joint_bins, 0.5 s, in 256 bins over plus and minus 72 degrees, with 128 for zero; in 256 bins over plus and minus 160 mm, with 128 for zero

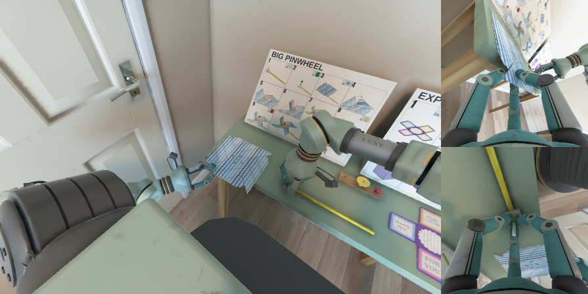R joints 86 -3 -104 76 -117 89 95, 484 91 28, 0 1 -100, -74 67 1, 17, tips 0 -18 146, 14 8 146, -14 8 146. L joints -32 53 -12 103 -140 -37 17, 379 340 -2, 90 -43 0, 0 0 100, 4, tips 0 10 147, 9 -5 147, -9 -5 147. Torso joints 347. Base. Camera 84 53 580, 51 43 -75, 64 -77 0

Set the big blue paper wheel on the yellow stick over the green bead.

128 128 128 128 128 128 128 54 128 127 128 130 130 128 126 129 128 128 128 128 128 128 128 128 0 128 120 123 117 134 120 139 135 120 128 128 128 128
